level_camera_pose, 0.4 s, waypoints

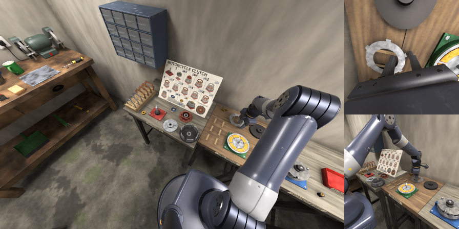R 476 691 405, 0 100 0, -2 0 -100, 38. Base. Camera 715, 0 81 58, 100 0 0
R619673351500600500498500400038 B500500500

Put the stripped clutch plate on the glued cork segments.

R619674351
